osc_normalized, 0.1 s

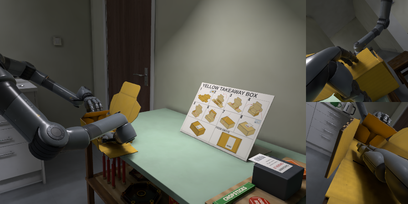R 513 -118 759, -10 38 -92, 18 92 35, 28, tips 58 103 74, 33 143 96, 6 153 102, -22 145 96. L 543 100 883, -5 -63 -78, 5 77 -63, 90, tips 17 6 124, 28 -99 125, 6 -103 124, -17 -98 121. Base. Camera 55 -1101 1261, 58 78 -23, 80 -60 2

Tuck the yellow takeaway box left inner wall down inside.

[0.000, 0.000, 0.000, 0.000, 0.000, 0.000, 0.45, 0.000, 0.000, 0.000, 0.000, 0.000, 0.000, 0.000, -0.004, 0.006, 0.000, 0.000, 0.000, -0.001, -0.016, -0.009, -0.006, 0.004, -0.001, -0.41, 0.000, -0.025, 0.002, -0.002, 0.022, 0.001, 0.000, 0.022, 0.002, 0.003, 0.030, 0.000, 0.000, 0.000, 0.000]
